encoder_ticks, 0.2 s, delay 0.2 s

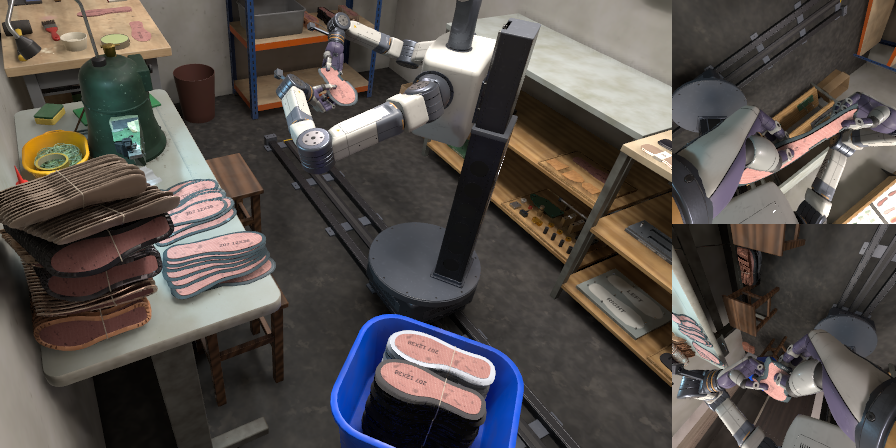R joints 58 36 -44 91 -68 88 -69, 506 -51 914, -41 91 2, 12 7 -99, 0, tips 15 38 124, 21 54 125, 5 51 125, -13 47 121, -28 49 110. L joints 65 53 -69 108 -49 63 -79, 434 47 902, -40 -90 14, -12 20 97, 0, tips 15 -38 124, 20 -54 126, 4 -52 125, -13 -49 121, -28 -50 109. Torso joints 535. Base. Camera -250 1540 1706, 30 -70 -65, -90 -44 6
2705,2459,1543,3085,1277,3053,1258,0,15,38,124,21,54,125,5,51,125,-13,47,121,-28,49,110,2791,2654,1264,3274,1489,2764,1144,0,15,-38,124,20,-54,126,4,-52,125,-13,-49,121,-28,-50,109,535,0,0,2048

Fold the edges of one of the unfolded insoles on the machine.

2704,2459,1543,3084,1278,3053,1258,9,15,32,125,21,60,126,5,58,125,-13,53,121,-28,55,110,2791,2654,1264,3273,1489,2764,1145,0,16,-50,120,20,-47,123,4,-51,124,-12,-47,121,-28,-50,109,535,0,0,2048
